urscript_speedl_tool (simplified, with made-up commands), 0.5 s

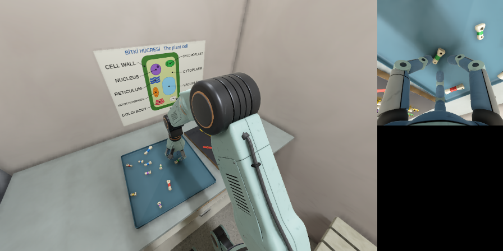R -65 604 458, 0 100 0, -77 0 64, 36, tips 0 -26 147, 22 13 146, -22 13 147. Base. Camera 646, 0 64 77, 100 0 0

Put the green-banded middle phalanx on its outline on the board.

speedl(in_tool([-0.001, -0.001, 0.033, 0.00, 0.00, 0.00]), a=5)
rq_move(190)
set_thumb([0.000, 0.000, 0.000])
set_index([0.000, 0.000, 0.000])
set_middle([0.000, 0.000, 0.000])
set_base([0.000, 0.000, 0.000])
